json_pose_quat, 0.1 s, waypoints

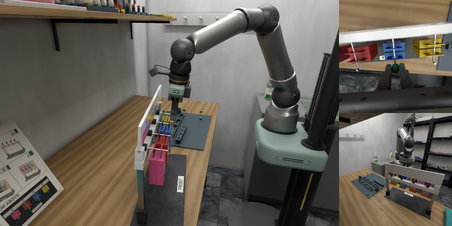R 474 384 269, 11 2 -99, 17 -99 0, 15. Base. Camera 302 1076 573, 24 -89 -38, -96 -27 1
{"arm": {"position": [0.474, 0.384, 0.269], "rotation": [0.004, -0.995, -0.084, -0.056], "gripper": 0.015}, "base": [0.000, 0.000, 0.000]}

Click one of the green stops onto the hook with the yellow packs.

{"arm": {"position": [0.474, 0.385, 0.281], "rotation": [0.001, -0.995, -0.084, -0.058], "gripper": 0.000}, "base": [0.000, -0.001, 0.000]}
